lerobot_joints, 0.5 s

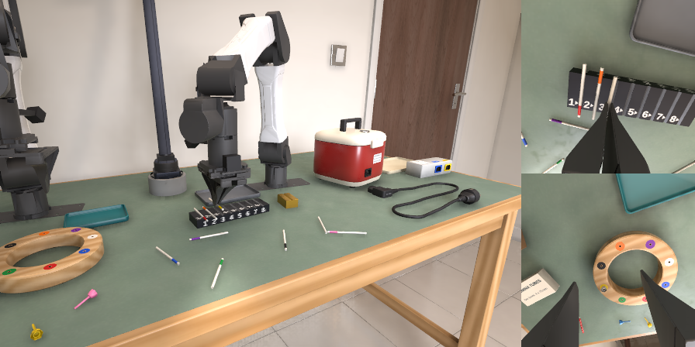R joints 13 -7 112 74 92 12, 253 -252 116, 2 -4 -100, -1 100 -4, 75. L joints 44 10 111 58 90 53, 239 80 46, 0 -1 -100, -16 99 -1, 3. Camera 844 -53 276, -90 35 -27, 36 93 0
{"right_j1.pos": 13.3, "right_j2.pos": -7.1, "right_j3.pos": 112.1, "right_j4.pos": 74.4, "right_j5.pos": 92.4, "right_j6.pos": 12.5, "right_grip.pos": 100, "left_j1.pos": 43.7, "left_j2.pos": 9.7, "left_j3.pos": 111.4, "left_j4.pos": 58.3, "left_j5.pos": 89.8, "left_j6.pos": 53.1, "left_grip.pos": 4}

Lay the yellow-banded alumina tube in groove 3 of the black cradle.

{"right_j1.pos": 13.3, "right_j2.pos": -7.1, "right_j3.pos": 112.1, "right_j4.pos": 74.4, "right_j5.pos": 92.4, "right_j6.pos": 12.5, "right_grip.pos": 100, "left_j1.pos": 43.3, "left_j2.pos": 9.0, "left_j3.pos": 114.0, "left_j4.pos": 56.4, "left_j5.pos": 89.7, "left_j6.pos": 53.1, "left_grip.pos": 0}
